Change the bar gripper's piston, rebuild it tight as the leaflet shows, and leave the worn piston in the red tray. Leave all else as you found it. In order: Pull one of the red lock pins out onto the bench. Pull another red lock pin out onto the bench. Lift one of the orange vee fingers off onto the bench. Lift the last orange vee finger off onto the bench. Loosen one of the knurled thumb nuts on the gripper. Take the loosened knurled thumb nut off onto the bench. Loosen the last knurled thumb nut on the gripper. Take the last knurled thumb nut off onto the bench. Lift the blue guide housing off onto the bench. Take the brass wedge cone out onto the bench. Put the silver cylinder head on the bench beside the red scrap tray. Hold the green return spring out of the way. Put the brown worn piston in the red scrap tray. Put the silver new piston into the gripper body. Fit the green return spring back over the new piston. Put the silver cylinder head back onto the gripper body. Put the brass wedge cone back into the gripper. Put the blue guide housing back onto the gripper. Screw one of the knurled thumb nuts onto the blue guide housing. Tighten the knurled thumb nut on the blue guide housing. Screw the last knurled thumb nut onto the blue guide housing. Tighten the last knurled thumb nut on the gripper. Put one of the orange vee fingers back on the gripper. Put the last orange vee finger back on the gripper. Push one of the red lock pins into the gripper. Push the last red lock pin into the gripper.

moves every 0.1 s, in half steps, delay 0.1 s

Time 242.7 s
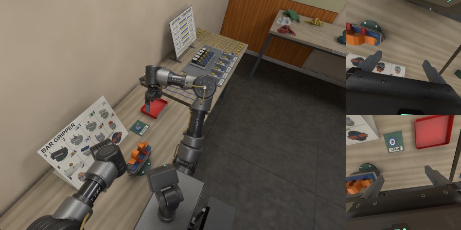C550 R490713443500600500542500591110e547645414 L454709333500600500458500409110e445636265

hold
R500496500 L500498500
R500490500e500490500 L500490500e500490500
R500480498e500480502 L500480498e500478500
R500470498e500470502 L500470498e498468500
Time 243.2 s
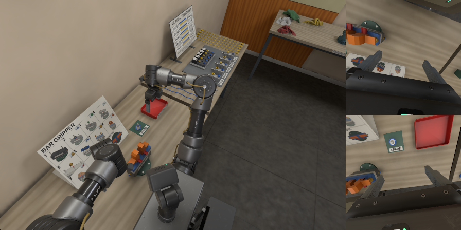C550 R490711443500600500542500591110e547644414 L454708333500600500458500409110e445635265

R500462500e500462500 L500462500e500462500
R500452500e498454496 L500452500e502456500
R500446500e495452492 L500446500e508454497
R500450500e498454496 L500450500e506456498
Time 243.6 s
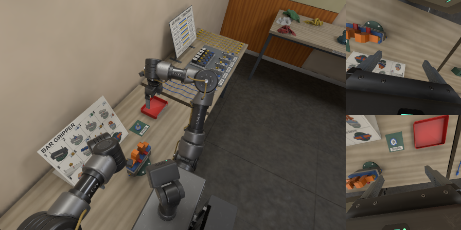C550 R490704443500600500542500591110e547636413 L454700333500600500458500409110e445627265

R500458500e500458500 L500458498e500458500
R500460500e502458502 L500460500e498458500
R500458500e500458502 L500458500e498458500
R500456500e500458500 L500456500e500458500
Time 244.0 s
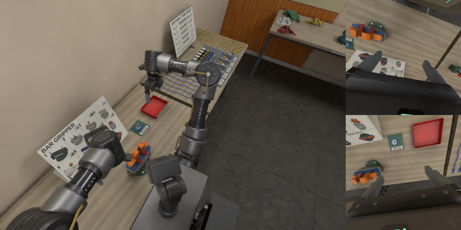C550 R490692443500600500542500591110e547627413 L454689333500600500458500409110e446618265

R500456498e500458498 L500456498e502458500
R500458498e500460498 L500458498e502460500
R500460500e500460500 L500462500e500460500
R500458500e500458500 L500458502e500458500
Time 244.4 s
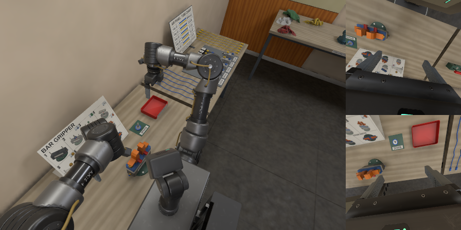C550 R490683443500600500542500591110e546618413 L454680332500600500458500409110e446609265

R500460500e502458502 L500460500e498458500
R502458500e502458502 L502458498e498458500
R502458500e500458500 L500458498e500458500
R500458498e500458498 L500456500e502458500
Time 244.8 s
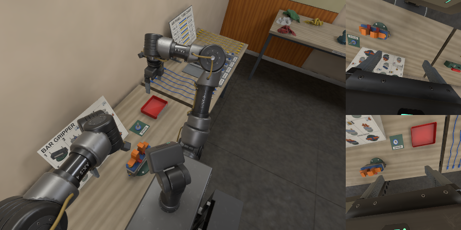C550 R490674443500600500542500591110e547609413 L455671333500600500458500409110e446600265

R498458498e500458500 L500458500e500458500
R500460500e500460502 L500462500e498460500
R500458500e500458502 L500460500e498458500
R500458500e500458500 L500458500e500458500
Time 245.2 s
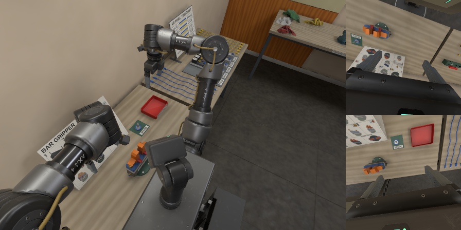C550 R490665443500600500542500591110e547600413 L454662333500600500458500409110e446591265

R500458500e500458500 L500458500e500458500
R500458500e500458500 L500458498e500458500
R500464498e502462504 L500462498e496460500
R500470500e505464508 L500470500e490462503
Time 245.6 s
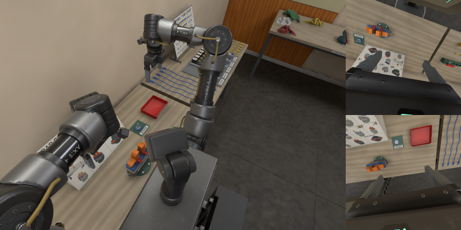C550 R490658443500600500542500591110e547591413 L454654333500600500458500409110e446582265

R500480500e504476506 L500482500e492474503
L500490500e498488500
hold
L500498500
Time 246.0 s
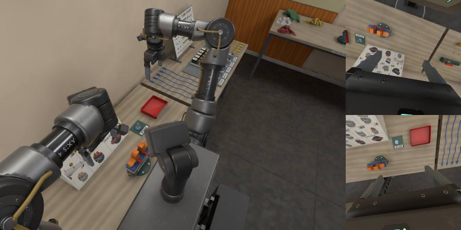C550 R490653443500600500543500591110e547586414 L454650333500600500458500409110e444576265

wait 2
R500498500
B500500504
B499500512
B498500523
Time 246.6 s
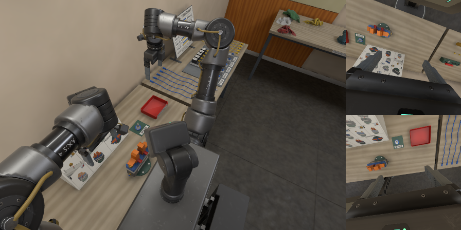C550 R490653443500600500542500591110e547586414 L454650333500600500458500409110e445576265

R498498496 B497500533
B497500542
L498498496 B496500551
R496498498 B496500558
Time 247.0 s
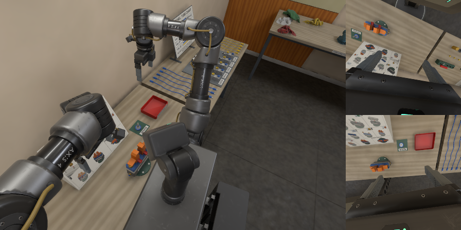C550 R480653440500600500535500593110e536586415 L453650327500600500465500406110e449576258

L500500498 B495500565
B494500572
B494500575
B494500580
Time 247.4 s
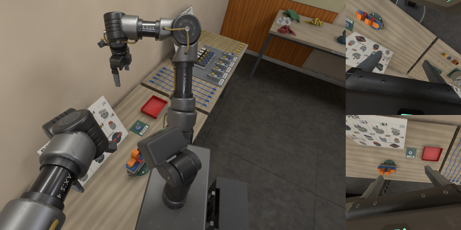C550 R452653427500600500515500599110e515586415 L449650311500600500485500401110e458576243

R500500498 B494499580
B494499582
B494499582
B494499578
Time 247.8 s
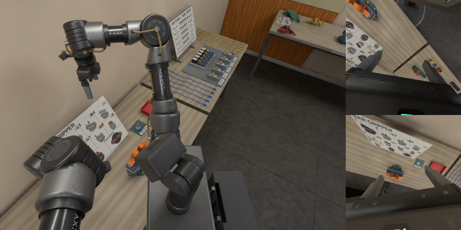C550 R427653408500600500494500600110e488586409 L448650294500600500506500400110e474576228

B494500574
B494500570
B495500565
B496500558
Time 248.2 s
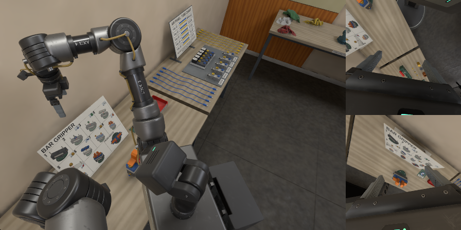C550 R403653379500600500469500595110e465586397 L453650274500600500531500405110e492576218

B496500549
R500500502 B497500541
B498500532
B498500522
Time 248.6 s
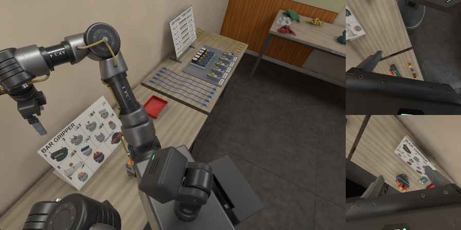C550 R394653361500600500456500590110e451586386 L457650264500600500544500410110e505576214

R502500502 B499500512
R502500504 B496500503
B487500498
L502498504 B473500495
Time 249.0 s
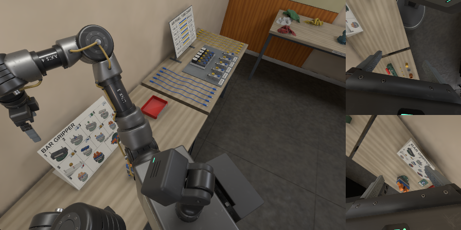C550 R391653353500600500451500587110e448586383 L460650260500600500549500413110e510576213

B461500494
B450500492
B442500491
B438500491
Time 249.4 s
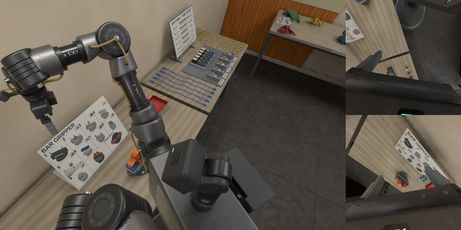C550 R405653364500600500452500588110e463586392 L473650269500600500548500412110e522576222

B439501491
B443501491
B449500493
B459500496
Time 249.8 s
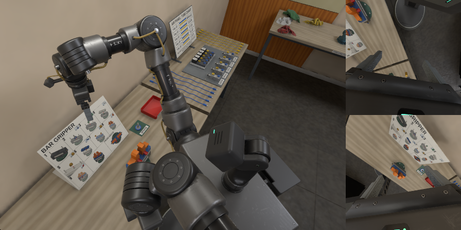C550 R431653380500600500455500589110e489586407 L496650284500600500545500411110e542576234

B472500495
B485500497
B497500496
B502500490
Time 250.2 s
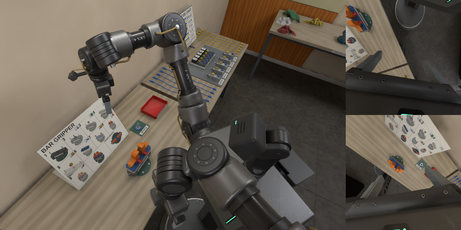C550 R445653388499600500456500590110e501586414 L508649291499600500544500410110e553576241

B503500480
R502498502 L500500502 B503500469
R509496507 B503500459
B503500451
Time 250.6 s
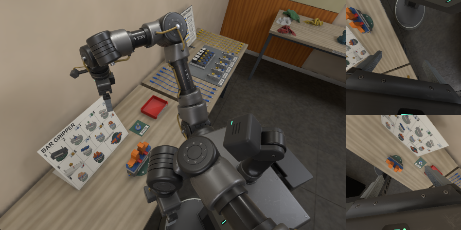C550 R446653394500600500461500592110e506586417 L504650293500600500539500408110e548576242

B504500444
R498502500 B505500437
B506500431
L500500502 B507500425
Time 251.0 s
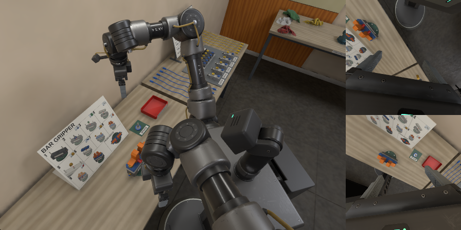C550 R459653415500600500476500597110e522586428 L500650306500600500524500403110e535576248

B507500422
B506500420
B506500419
R502498498 B507500417
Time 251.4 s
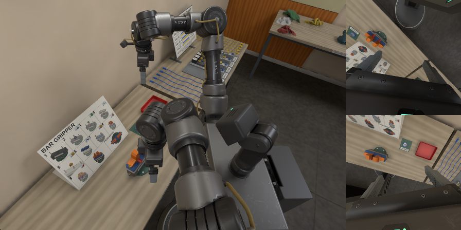C550 R479653436500600500496500600110e546586437 L497650322500600500504500400110e517576259

B507500420
B506500422
B506500425
B506500431
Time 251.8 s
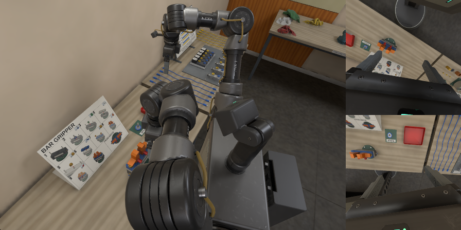C550 R511653458500600500523500597110e573586441 L498650343500600500477500403110e503576275

B505500437
B505500442
L500500496 B504500452
R498500498 B503500460
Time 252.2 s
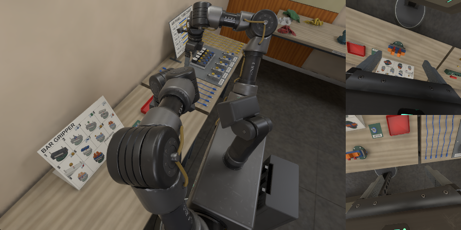C550 R538653468500600500542500591110e595586440 L503650358500600500459500409110e494576290

B503500469
R498498498 B502500479
L498500498 B501500489
R496500498
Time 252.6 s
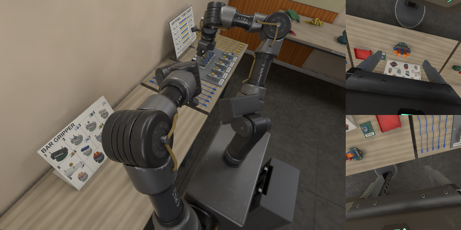C550 R552653471500600500550500586110e606586437 L506650365500600500450500413110e490576298

hold
hold
hold
hold
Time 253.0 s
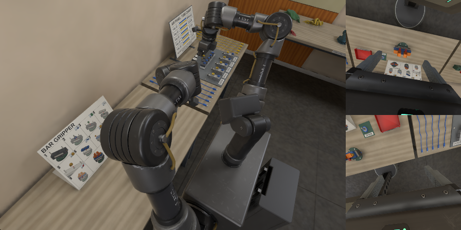C550 R552653471500600500551500586110e606586437 L506650365500600500449500414110e490576299

hold
R502500500
R506500498498498500500
R514500497498494502500
